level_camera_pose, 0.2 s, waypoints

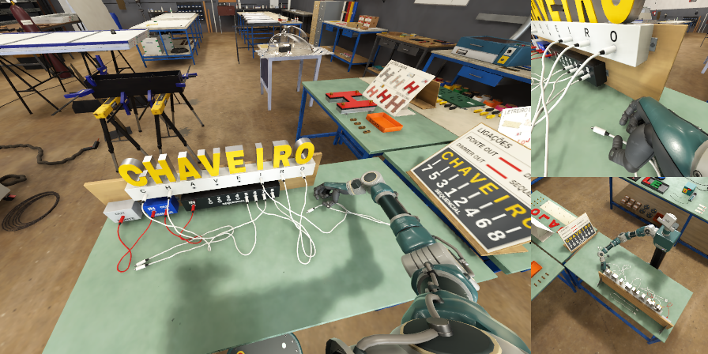R 233 634 457, -49 81 -32, -56 -1 83, 10, tips 17 29 106, 18 65 108, 6 43 74, -10 40 66, -21 39 59. Base. Head -11 46. Camera 667, 0 72 70, 100 0 0
R558659364451581468444499583010t500500500i500500500m500500500r500500500l500500500 B500500500 E500500

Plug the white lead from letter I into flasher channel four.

R555659362451581469445499584011t499500500m500500499
